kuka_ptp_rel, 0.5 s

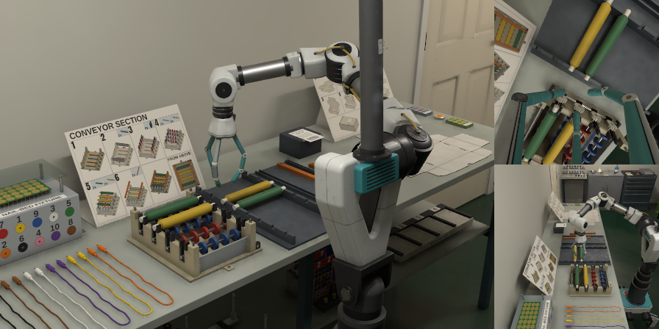R joints 120 23 -114 84 -66 79 54, 571 -17 137, 1 1 -100, -100 -1 -1, 52, tips 0 -33 199, 28 17 199, -28 16 199. Torso joints 274. Base. Camera -959 1253 1033, 69 -61 -39, -66 -75 1

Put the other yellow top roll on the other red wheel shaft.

PTP_REL {A1 -1.56, A2 10.69, A3 -1.71, A4 -1.12, A5 -3.69, A6 0.87, A7 -10.80}
GRIP(52.6)
